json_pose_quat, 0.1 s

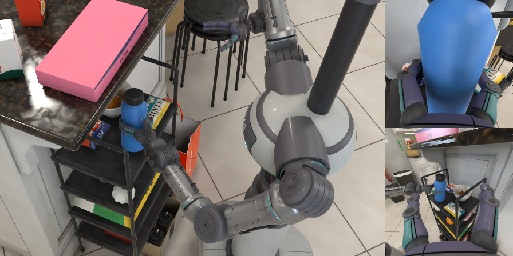R 188 -326 930, 90 44 -7, 44 -90 0, 83, tips 0 -50 96, 8 49 97, -8 49 97. L 405 -152 776, 55 -83 -10, -83 -54 -14, 60, tips 0 40 96, 8 -31 97, -8 -31 97. Camera 297 669 1812, -4 -61 -79, -100 0 6
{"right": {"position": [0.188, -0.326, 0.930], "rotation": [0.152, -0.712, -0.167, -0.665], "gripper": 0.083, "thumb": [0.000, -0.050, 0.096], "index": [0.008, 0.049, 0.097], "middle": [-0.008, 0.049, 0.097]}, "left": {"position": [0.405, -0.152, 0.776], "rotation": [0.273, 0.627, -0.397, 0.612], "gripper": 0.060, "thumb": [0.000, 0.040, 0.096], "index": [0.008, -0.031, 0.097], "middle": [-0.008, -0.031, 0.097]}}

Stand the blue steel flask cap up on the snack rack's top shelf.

{"right": {"position": [0.187, -0.326, 0.930]}, "left": {"position": [0.405, -0.152, 0.773], "rotation": [0.303, 0.632, -0.341, 0.627], "gripper": 0.046, "thumb": [0.000, -0.004, 0.085], "index": [0.008, 0.005, 0.086], "middle": [-0.008, 0.004, 0.086]}}
